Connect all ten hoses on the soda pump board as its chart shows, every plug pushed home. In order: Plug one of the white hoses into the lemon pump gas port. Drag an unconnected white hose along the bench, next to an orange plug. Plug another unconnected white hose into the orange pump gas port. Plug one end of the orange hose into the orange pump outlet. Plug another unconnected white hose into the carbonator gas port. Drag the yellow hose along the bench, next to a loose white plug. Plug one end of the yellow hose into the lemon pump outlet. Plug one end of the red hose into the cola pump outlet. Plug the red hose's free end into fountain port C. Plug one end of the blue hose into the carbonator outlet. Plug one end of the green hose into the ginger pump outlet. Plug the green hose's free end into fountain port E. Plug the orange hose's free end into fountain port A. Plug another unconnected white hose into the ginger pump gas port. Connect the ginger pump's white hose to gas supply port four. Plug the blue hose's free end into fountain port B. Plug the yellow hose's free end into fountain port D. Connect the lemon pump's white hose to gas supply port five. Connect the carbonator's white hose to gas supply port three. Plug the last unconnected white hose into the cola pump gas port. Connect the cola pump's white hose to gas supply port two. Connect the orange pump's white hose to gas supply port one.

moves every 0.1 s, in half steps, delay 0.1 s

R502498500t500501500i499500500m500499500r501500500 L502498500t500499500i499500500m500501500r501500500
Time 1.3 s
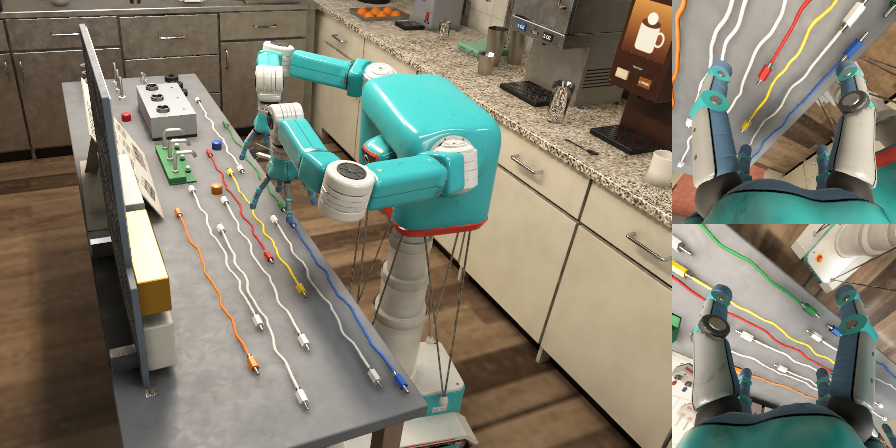C532 R464683635500600500524500403126t500427623i572500623m500572623r428500623e464638707 L479683570500600500475500597126t500573623i573500623m500427623r427500623e513638506

R502488500t500509500i491500500m500491500r509500500 L502488500t500491500i491500500m500509500r509500500
R502474500t500512500i488500500m500488500r512500500 L502474500t500488500i488500500m500512500r512500500
R502474502t500511499i489500499m500489499r511500499 L502472502t500489500i489500500m500511500r511500500
R502486502t500508499i490500499m500490499r510500499 Lt500492500i489500500m500511500r511500500
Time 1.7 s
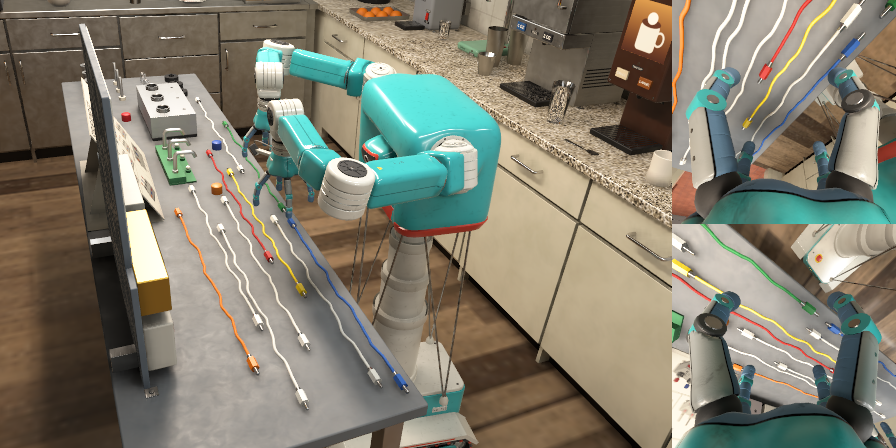C532 R464680635500600500524500403111t500438624i562500624m500562624r438500624e464637706 L479680570499600500475500597112t500563623i563500624m500437624r437500624e513637506

Rt500506500i489500500m500489500r511500500 Lt500494500i489500500m500511500r511500500
Rt500505500i488500500m500488500r512500500 Lt500495500i489500500m500511500r511500500
Rt500505500i488500500m500488500r512500500 Lt500495500i489500500m500511500r511500500
Rt500506500i488500500m500488500r512500500 Lt500494500i489500500m500511500r511500500
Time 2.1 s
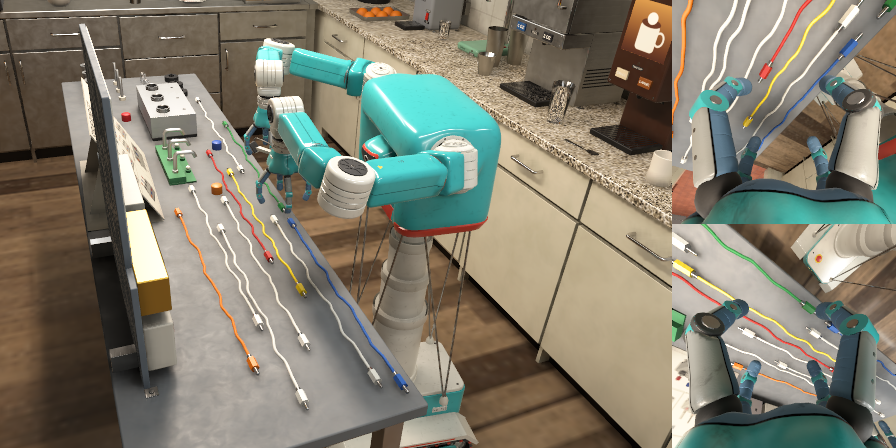C532 R464679635500600500524500403090t500446623i549500623m500549623r451500623e464636706 L479679570500600500475500597091t500555624i550500624m500450624r450500623e513636507

Rt500508500i488500500m500488500r512500500 L502496500t500492500i489500500m500511500r511500500
R504496500t500509500i488500500m500488500r512500500 Lt500491500i488500500m500512500r512500500
Rt500509500i488500500m500488500r512500500 L504494500t500491500i488500500m500512500r512500500
Rt500511500i488500500m500488500r512500500 Lt500491500i487500500m500513500r513500500
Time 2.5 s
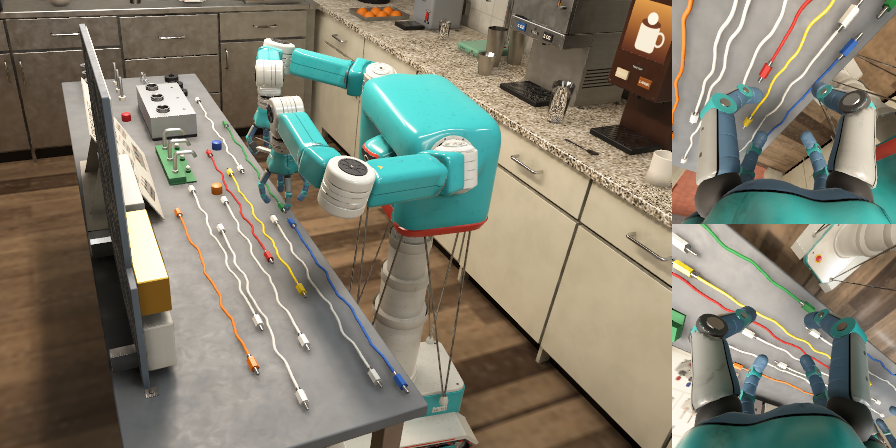C532 R465679635500600500524500403067t500455623i536500623m500536623r464500623e464636706 L480679570500600500475500597069t500545624i537500624m500463624r463500624e513636507

R502496500t500512500i495500500m500495500r505500500 Lt500488500i494500500m500506500r506500500
Rt500512500i495500500m500495500r505500500 Lt500487499i494500499m500506499r506500499
Rt500509500i499500500m500499500r501500500 Li498500499m500502499r502500499
R502492502t500506498i486500496m500486496r514500496 L502494500t500493497i485500495m500515495r515500495
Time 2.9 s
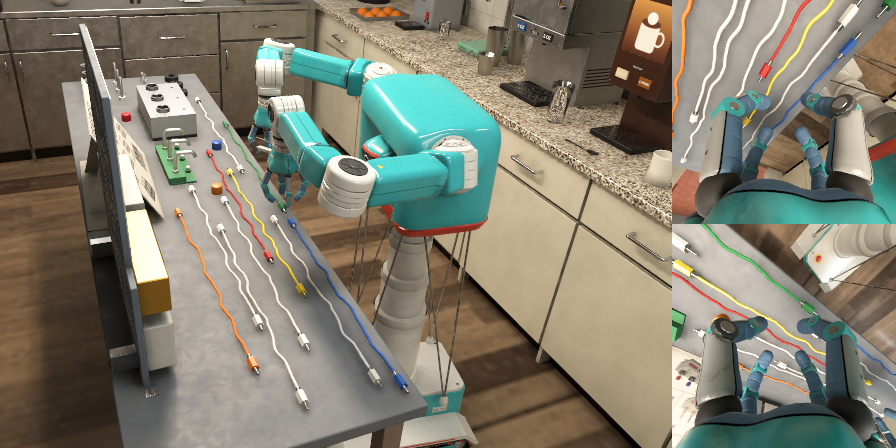C532 R465679635500600500524500403044t500469623i527500623m500527623r473500623e464636706 L480678570500600500475500597045t500531623i528500623m500472623r472500623e513636506

R502484502t500502500i498500500m500498500r502500500e500494500 L502484500t500498500i498500500m500502500r502500500e500492502
R502474500t500506498i492500497m500492497r508500497e500488498 L502472502t500494499i493500498m500507498r507500498e500480502
R502464500t500516494i482500491m500482491r518500491e500478498 L502464502t500484494i482500491m500518491r518500491e500470502
R502458500t500499501i502500501m500502501r498500501e502470498 L502458500t500500501i502500501m500498501r498500501e502466500
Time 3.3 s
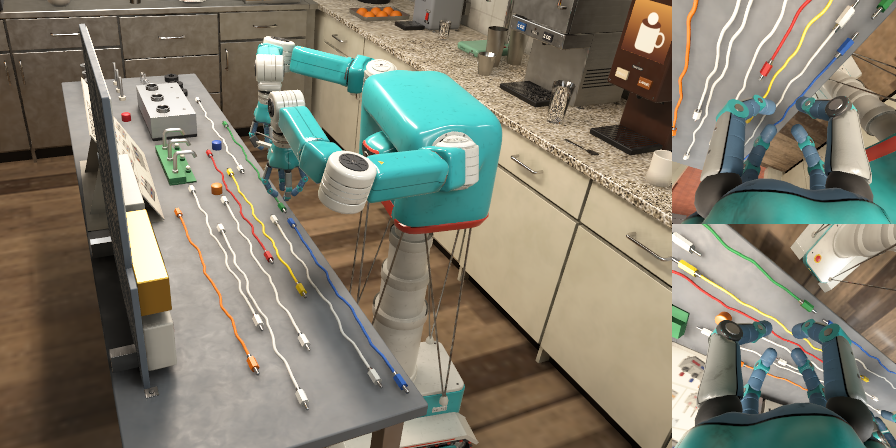C532 R465675635500600500524500403030t500476622i519500621m500519621r481500621e465635706 L480674570500600500475500597031t500524622i520500621m500480621r480500621e513634507

R502450500t500496503i509500504m500509504r491500504e502464498 L502450500t500504503i509500504m500491504r491500504e502460502
R502446500e502462498 L502446502e502456502
R502450502t500498501i507500502m500507502r493500502e502464498 L502450502i507500502m500493502r493500502e500460504
R502456502e502466500 L502456500t500501500e502462500
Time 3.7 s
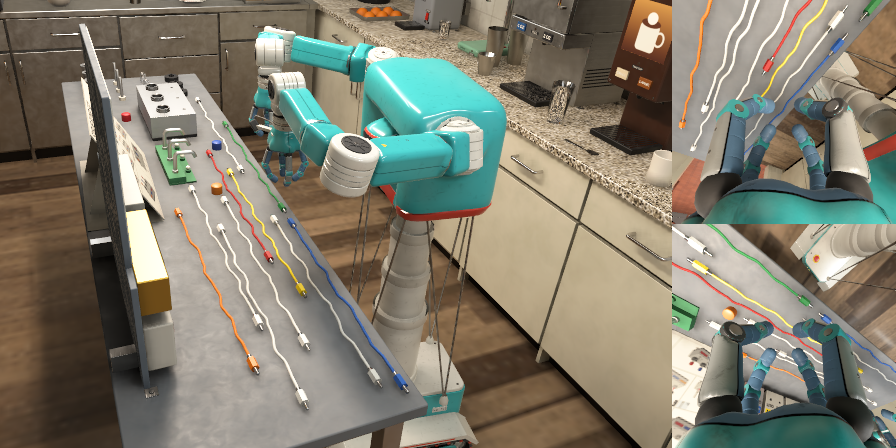C532 R465664635500600500524500403034t500475623i523500623m500523623r477500623e465627706 L480664570500600500475500597035t500525623i523500623m500477623r477500623e513625507

R502458500e502466500 L502460500e502462500
R502462500e502468500 L502464500e500466502
R502462500e500468498 L502460500e500466500
R502458500e500464498 L502456500e500462500
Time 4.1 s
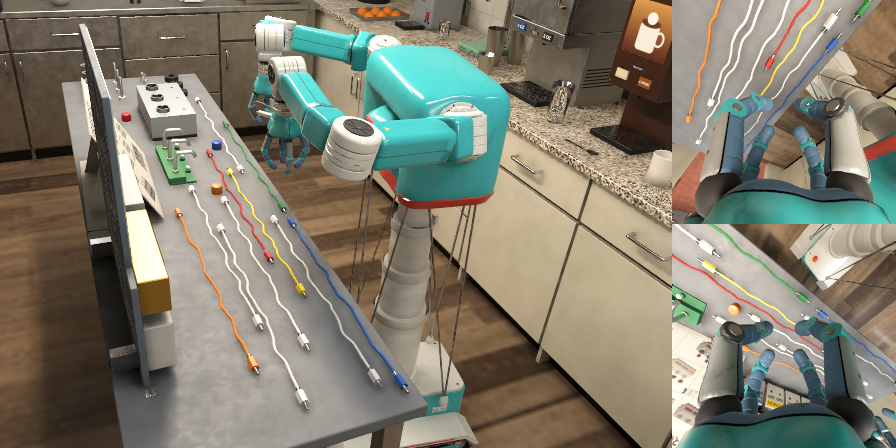C532 R465656635500600500524500403036t500475623i525500623m500525623r475500623e465619706 L480656570500600500475500597037t500525623i525500623m500475623r475500623e513617507

R502452500e502460500 L502454500e500458500
R502452502e502460500 L502454502e500458500
R502454502e500460500 L502454502e500458502
R502454500e500460500 L502454500e500458500
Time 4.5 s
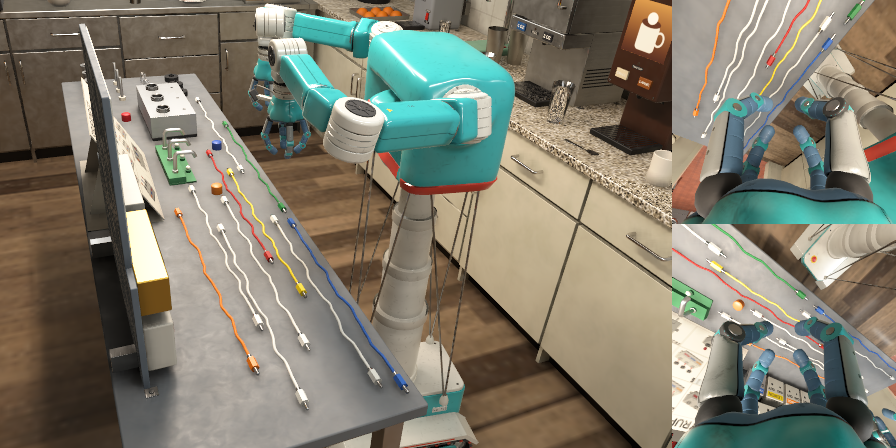C532 R465646635500600500524500403036t500475623i525500623m500525623r475500623e465611705 L480646570500600500475500597037t500525623i525500623m500475623r475500623e514608508

R502452500e500460498 L502450500e502456500
R502460500e500466500 L502458500e500462500
R502458500e500466500 L502458500e500462500
R502454500e500462498 L502454502e500458500
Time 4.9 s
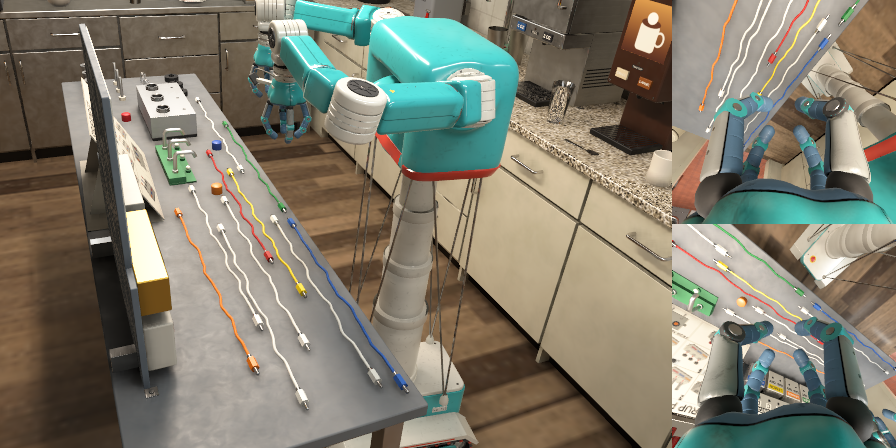C532 R465637635500600500524500403036t500475623i525500623m500525623r475500623e466602705 L480637570500600500475500597037t500525623i525500623m500475623r475500623e514599508

R502452500e500460500 L502454500e500458500
R502454502e500460500 L502454500e500460500
R502454500e500460500 L502454500e500458500
R502454500e500462498 L502454502e500458500
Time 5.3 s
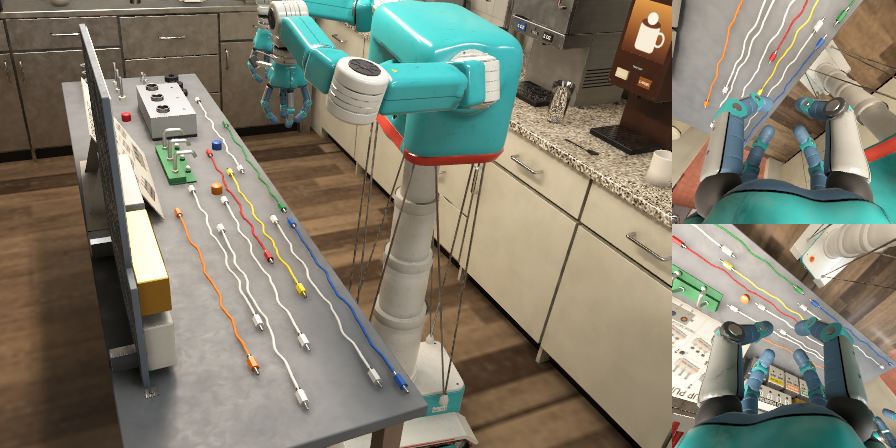C532 R465627635500600500524500403036t500475623i525500623m500525623r475500623e466594705 L480627570500600500475500597037t500525623i525500623m500475623r475500623e514589508

R502460500e500468500 L502460502e500462500
R504468500e500474500 L502468500e500468500
R504478502e500482500 L502478500e500478500
R502488502e500494500 L502488500e500490500
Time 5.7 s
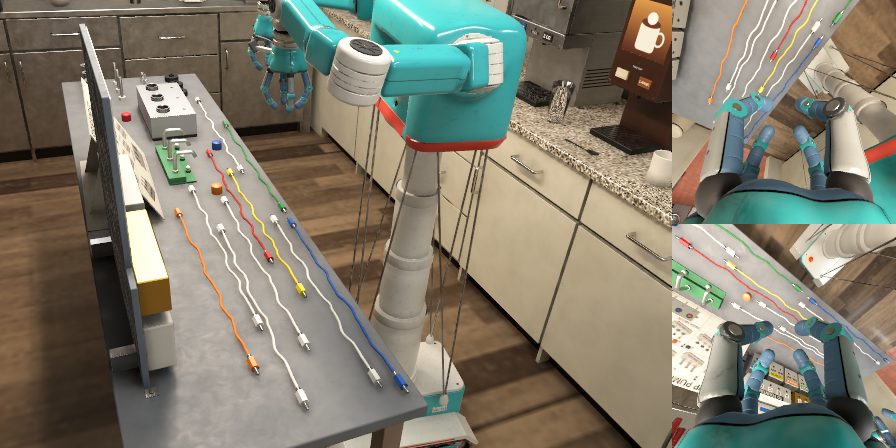C532 R465620635500600500524500403036t500475623i525500623m500525623r475500623e466586705 L480620570500600500475500597037t500525623i525500623m500475623r475500623e514581508

hold
hold
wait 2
R502496500 L504496502
L504498506504498500500
